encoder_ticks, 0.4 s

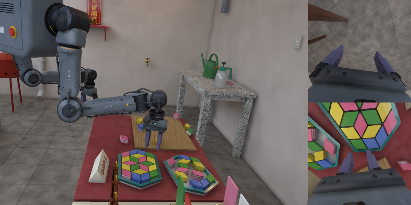R joints -10 3 47 110 14 -108 -78, 220 -558 826, -9 -4 -100, -30 95 -1, 40. L joints 13 -3 -14 80 5 -94 9, 497 138 763, 0 0 -100, 0 100 0, 94. Torso joints 460. Base. Camera -658 -1090 1340, 81 51 -30, 56 -82 11
1933,2081,2587,3299,2204,823,1164,40,2194,2015,1887,2963,2111,983,2150,94,460,0,0,2048

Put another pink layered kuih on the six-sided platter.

1827,2056,2397,3417,2137,821,1244,40,2194,2015,1887,2963,2111,983,2150,94,461,0,0,2048
